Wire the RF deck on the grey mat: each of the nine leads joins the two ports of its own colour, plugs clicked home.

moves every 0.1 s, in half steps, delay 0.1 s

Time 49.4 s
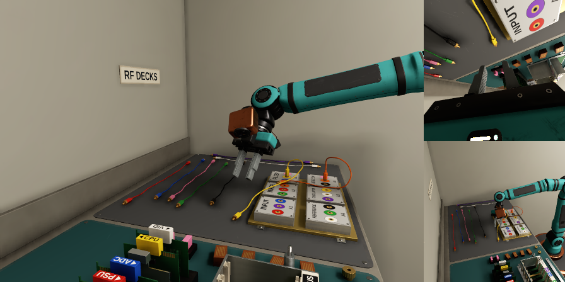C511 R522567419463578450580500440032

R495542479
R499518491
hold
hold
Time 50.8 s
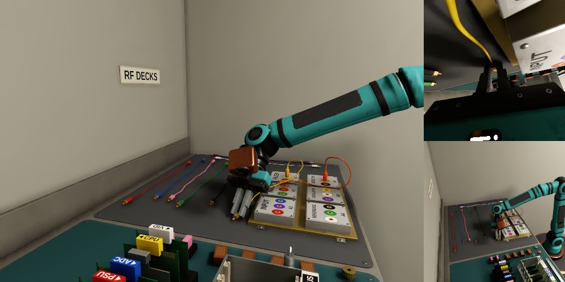C511 R520587415463574444584500445012

R506470501503496498500
R512440503508492497500
R528402505513484493500
R540384508517476490500
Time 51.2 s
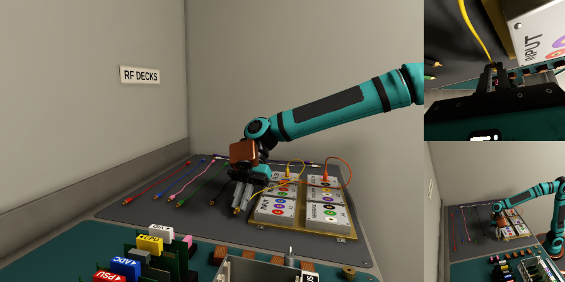C511 R521581416466576445585500448012

R554378513523468488500
R562380517526462489500
R576390520532458489500
R584404524536454489500
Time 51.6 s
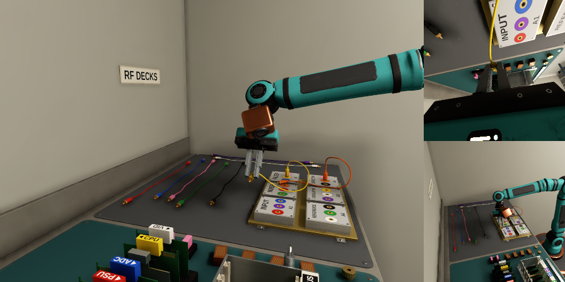C511 R531559418482586452594501467012

R593434527540452491500
R597460529540450494500
R600484529540450498500
R601492528542450500500
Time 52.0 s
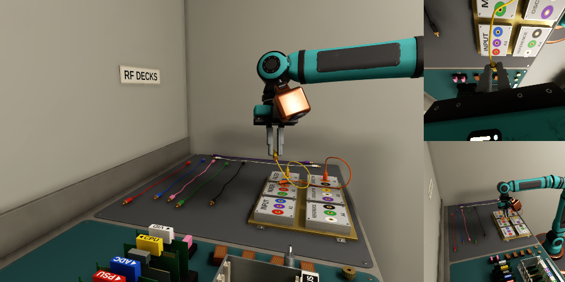C511 R548547423498596472600501497012

R601498528542450504500
R599500528542450507500
R600502529541450512500
R601506528539450514500
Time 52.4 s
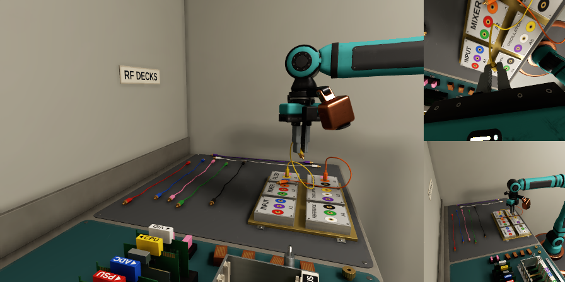C511 R566547428500600498596501529012

R605520530537452518500
R605536530534454517500
R592546525527462517500
R571546520519472513500
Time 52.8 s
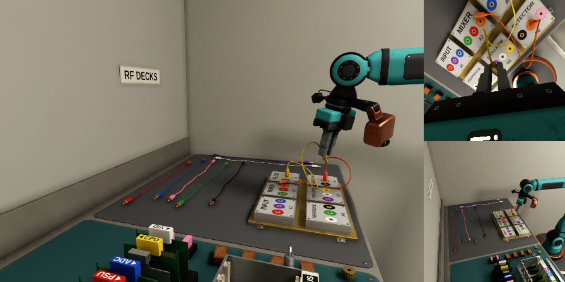C511 R585552433486597518582501557012

R543532511510486507500
R518516504
hold
hold
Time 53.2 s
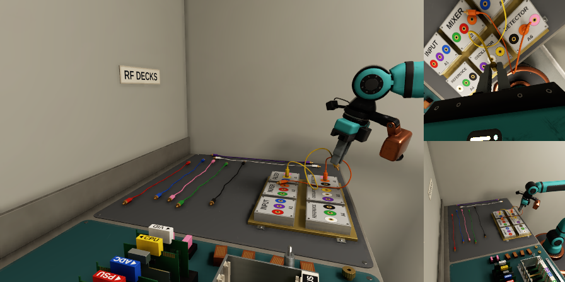C511 R592557435480595523576501564012

hold
R501498509514500512500
R500498517528500525500
R500498524539500534500
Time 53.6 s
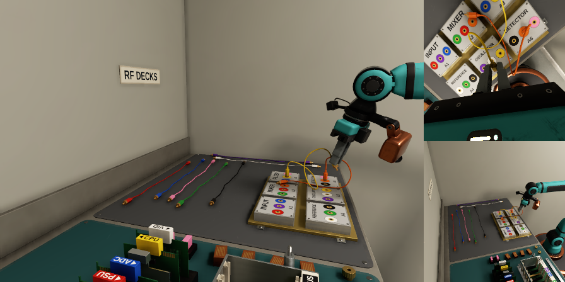C511 R592557437476593527577501564012

R500500527544500537500
R499510530545500539500
R500520527543500536500
R500548517529500526500
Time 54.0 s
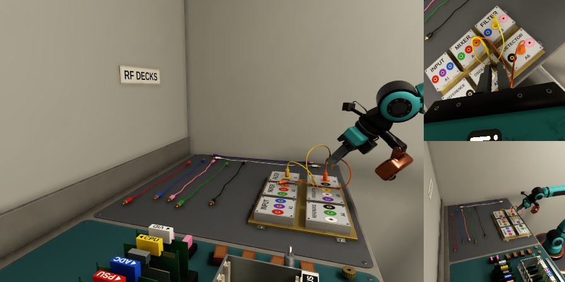C511 R591559442457575551577500564012

R499574506514498512500
R498576501
R500558500
R500538500
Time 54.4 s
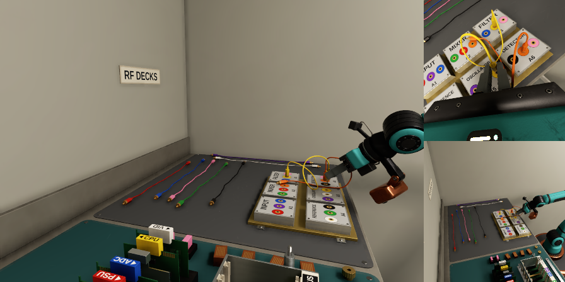C511 R591571443451566557576500565012

R500526500
R498522501
R500522503
R500522503
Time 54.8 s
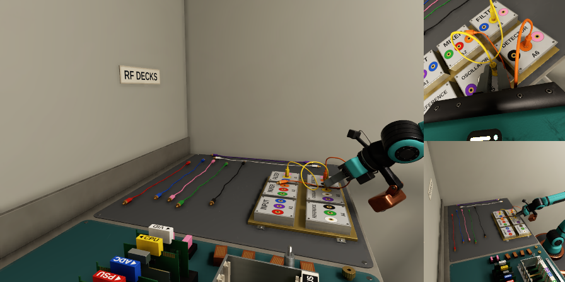C511 R591576443451566557576501565012

R499524506
hold
hold
hold
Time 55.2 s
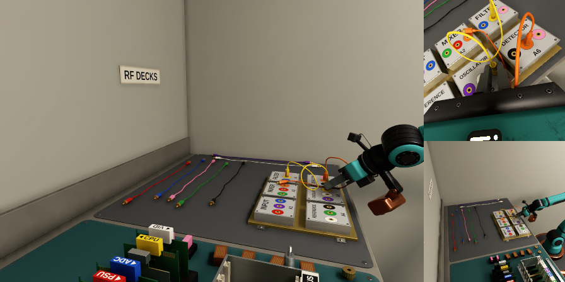C511 R591577443450565557576501565012

R501506502
R503498500
R503496500
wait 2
R503496500500502500510
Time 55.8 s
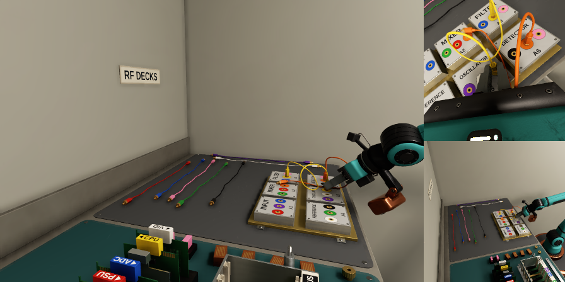C511 R591577443451566557576501565012

R503496500500502500509
hold
hold
hold
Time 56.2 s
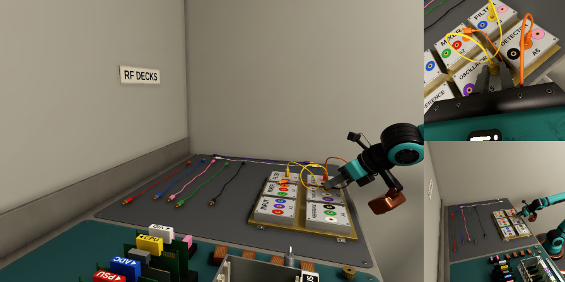C511 R591577443451566557576501565021

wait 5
R512478486
R526458471
R544448448495500496500
R553448440487500489500
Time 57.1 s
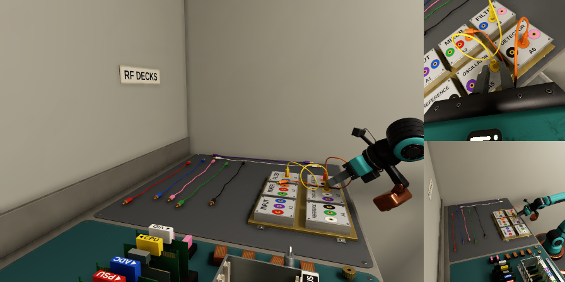C511 R594573440451566557576501564021

R544426451472500475500
R523400471461502466511
R492388496457516467500
R470396517461532474500
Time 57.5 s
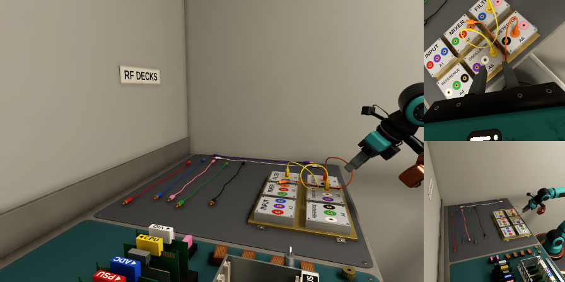C511 R601558432463582544577501563032

R455420533464544477500
R449444539465550478500
R446464539463552482500
R449474539462552485500
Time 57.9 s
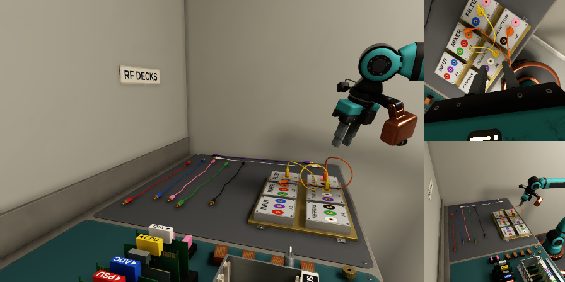C511 R593543437486595530592501539032

R454484535460550489500
R459490532460550492500
R463496527459550495500
R464498526460550499500
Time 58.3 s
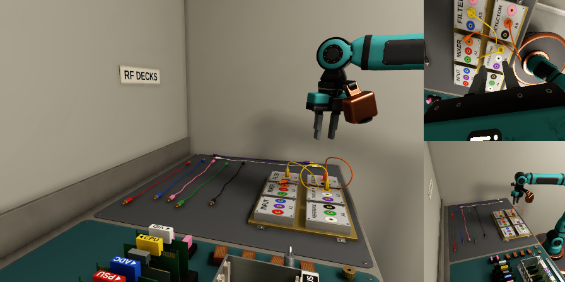C511 R585541443499600506600501507032

R464500526458550503500
R464498526460550506500
R464498526460550509500
R463502524462550512500
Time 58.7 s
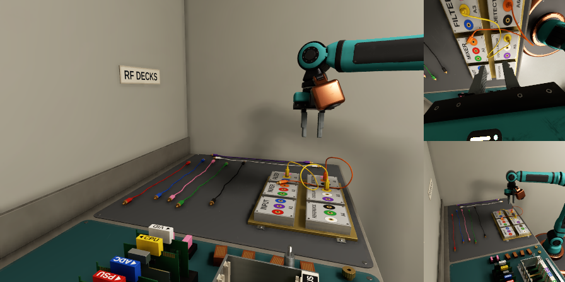C511 R578541449494598481597501474032

R466510525463550517500
R466522525464550521500
R468538523465550523500
R466556522467550526500
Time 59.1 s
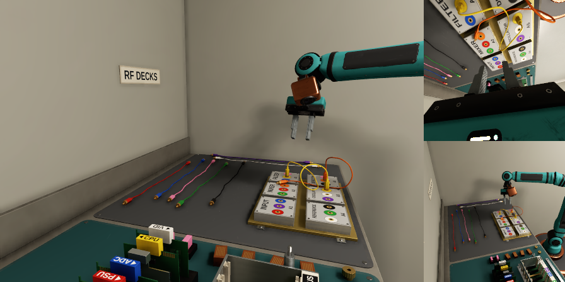C511 R570545454471587461581500441032

R468574521471550528500
R470584519474550529500
R477580516480542527500
R484568512487530519500
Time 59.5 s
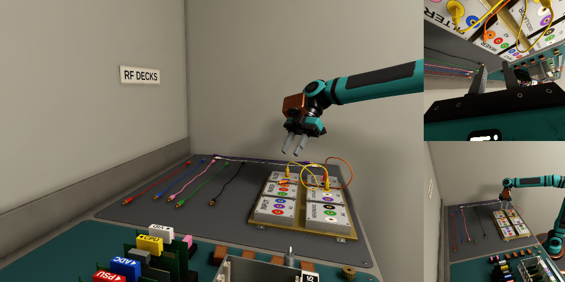C511 R564558458447574459561500421032

R492542506494516512500
hold
R502502499501502502500
hold
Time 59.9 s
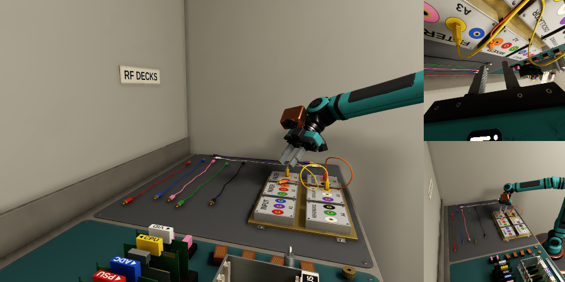C511 R563565459438568461553500415032

hold
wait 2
R502496496
hold
hold
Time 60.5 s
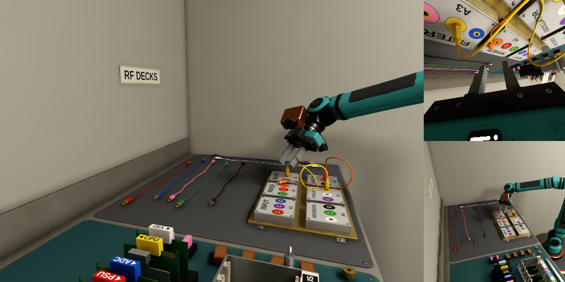C511 R563565459438569462552500415032

R500498497
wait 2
R493548493498500501500
R485590486
R486588488498500501500
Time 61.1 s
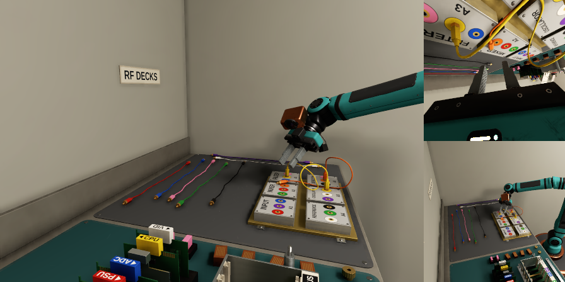C511 R563567458438568462552500415032

R493546493498500501468
R500512497
hold
hold
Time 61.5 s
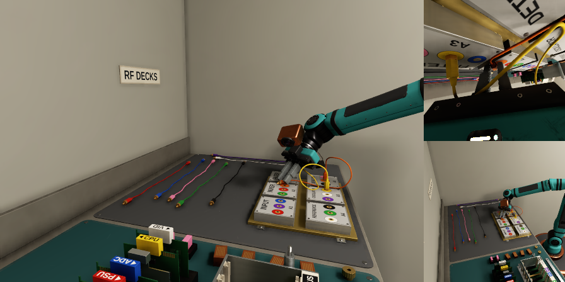C511 R560579457437567461552500415013

hold
hold
R500472497507502493500
R500446497510504483500
R499420496518508470500
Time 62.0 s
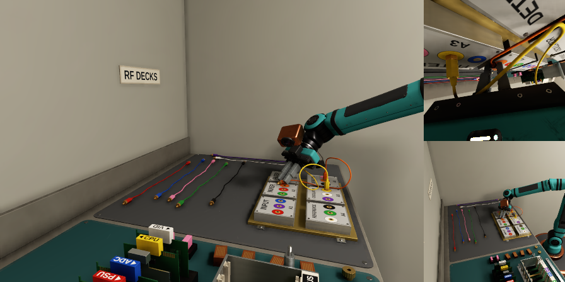C511 R560578457438568462552499415012

R498416497524512458500
R496420498528514453500
R494430499528514450500
R493440500527514449500
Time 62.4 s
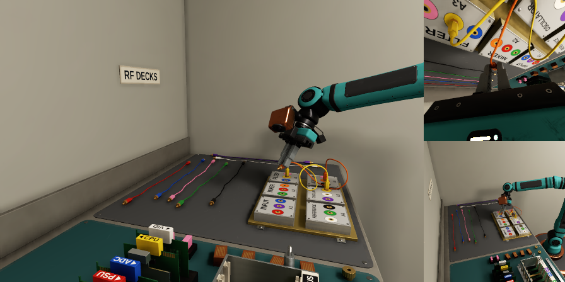C511 R560564457455586476546499411012

R493448500526514447500
R489456498523514446500
R488470497522514445500
R482488496520514446500
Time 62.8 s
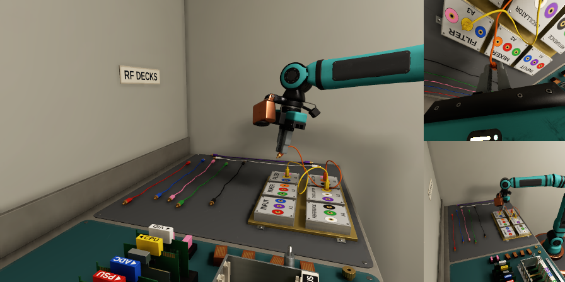C511 R558554457485599494538500407012

R481508494519514447500
R482520496516512454500
R488526497512510462500
R495518496508506477500
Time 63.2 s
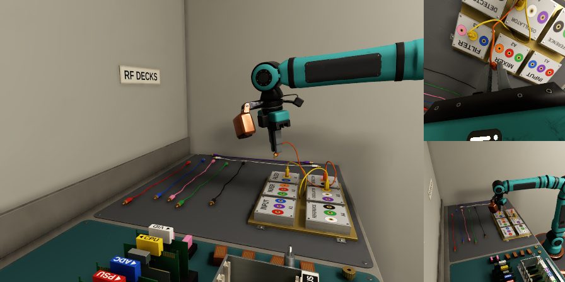C511 R554554457519598506529500404012

hold
R502498499
hold
hold
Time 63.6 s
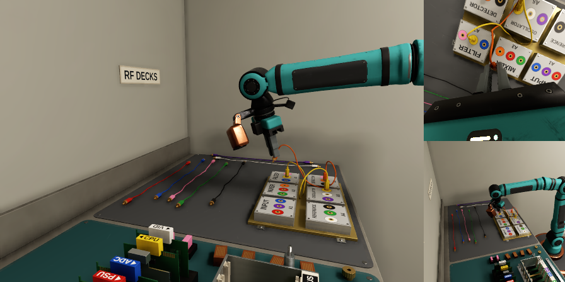C511 R554557456529595509527501404012

R502498499499500498500
R502498499
R506500498501500492500
R515500494508500480500
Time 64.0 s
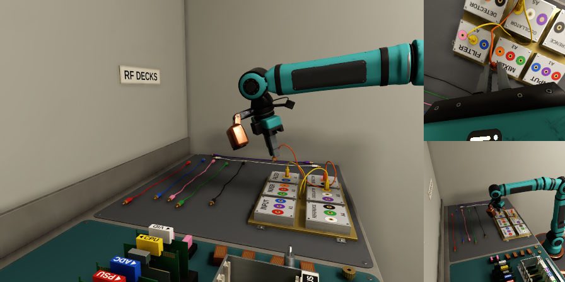C511 R554557456530595508527500404012

R523502491512502465500
R529504489513502456500
R530512491513502453500
R530522491513500456500
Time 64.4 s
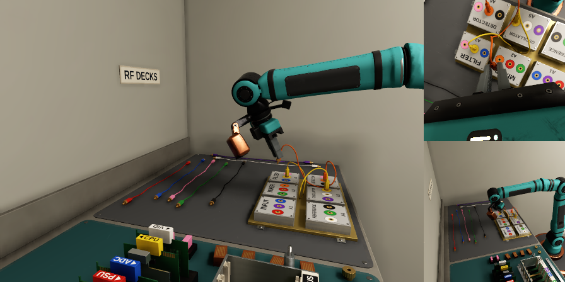C511 R557557455547587513526500403012

R524540492510500466500
R513562493506500481500
R505570496
R503560498
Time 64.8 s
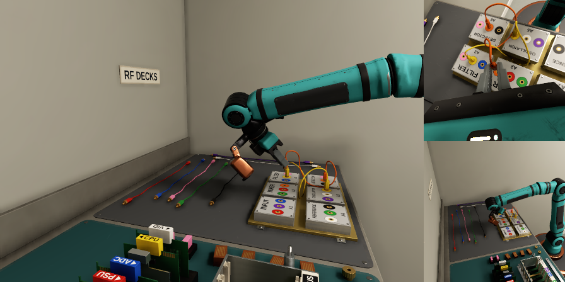C511 R561565454566573518526501403012

R504542499
R503528500
R503522500
R503520500
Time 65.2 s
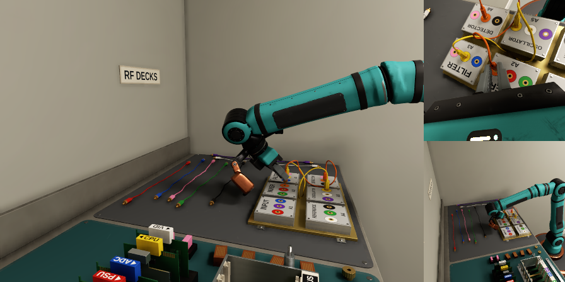C511 R561574454566573518526501403012

R504522499
R507526500
R507528500
hold
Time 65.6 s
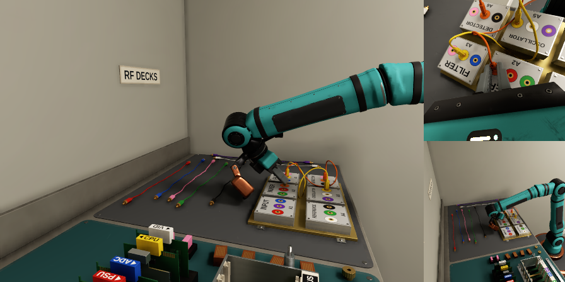C511 R561577454566573519526502403012

hold
hold
hold
R504508499
R503498498
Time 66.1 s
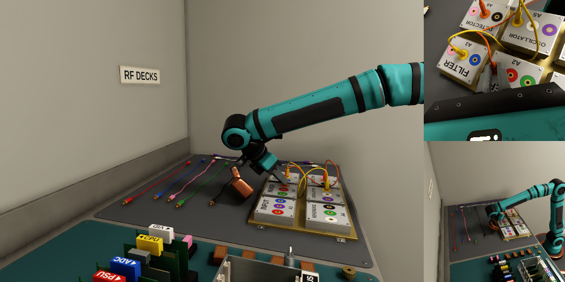C511 R561577454567572519526502403012

R503496498
hold
hold
R503496498500500500510
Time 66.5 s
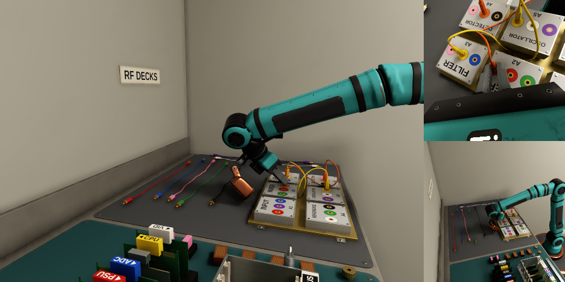C511 R561577454566573519526501403012

R503496498500500500509
hold
hold
hold
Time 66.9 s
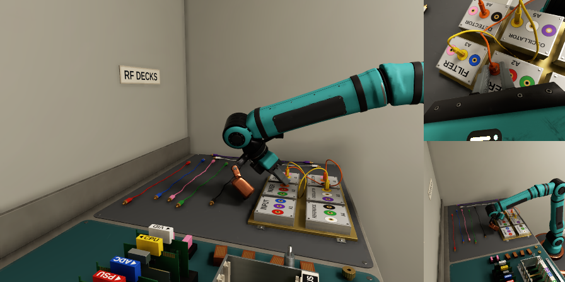C511 R562577454566573519526501403021

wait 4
R501498502
hold
hold
R502498499
hold
R499494498
R484476494
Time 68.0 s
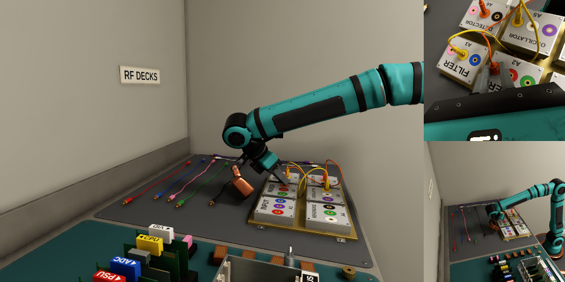C511 R561577454566573519526501403021

R465458488500500503500
R440450482499500508500
R426448479496500518500
R437426481490500534500
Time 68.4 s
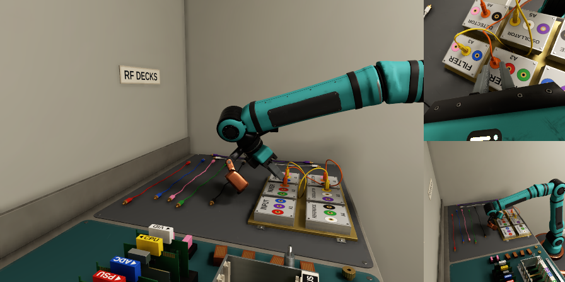C511 R555571452564574518526501403021

R460404496488504548511
R483416542490522551500
R489452587493542545500
R488486614495554541500
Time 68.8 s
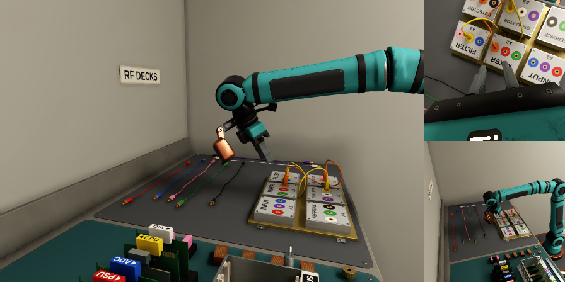C511 R546556454540591509518502402032

R491494610498558538500
R494494595504558539500
R495494585507558537500
R496496580511558536500
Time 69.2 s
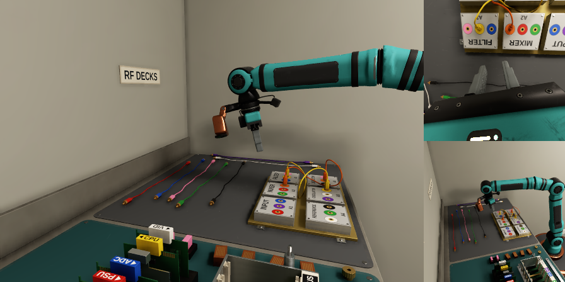C511 R544555472521598498485501401032

R496498577516558536500
R495498575520558535500
R495498575522558534500
R493498576524558530500
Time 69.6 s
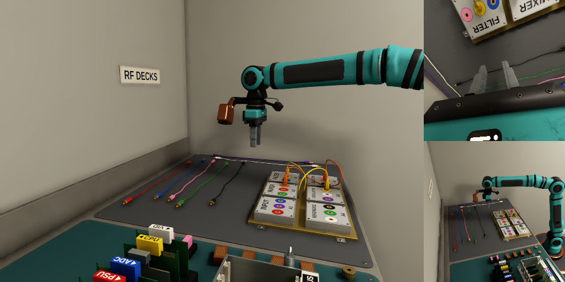C511 R542555489496600504445501417032

R494496578527558527500
R494496578530558525500
R496496577532558524500
R495496575535558522500
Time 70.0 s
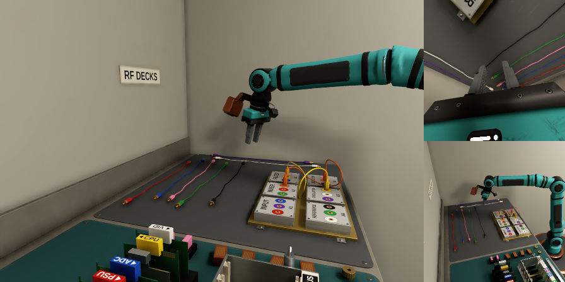C511 R541555503485596522421501439032

R495498575537558518500
R495498575539558514500
R495500575540558508500
R496508577541558505500
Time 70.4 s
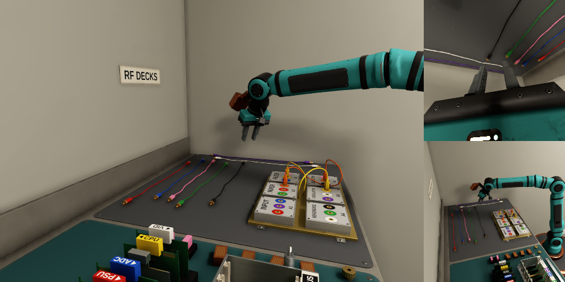C511 R540555517487587547404501473032

R494524578541558502500
R494552578540556498500
R496578574538554495500
R498584558530542493500
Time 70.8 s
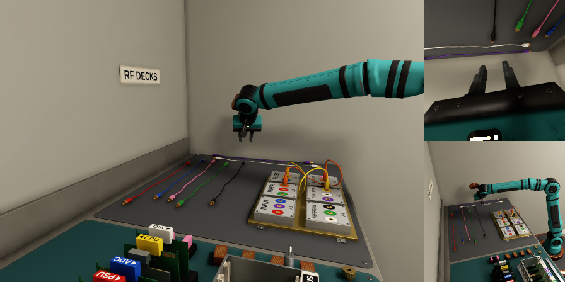C511 R540560532508572568401500511032

R499572540521530495500
R503540518
R501516504506506498500
hold
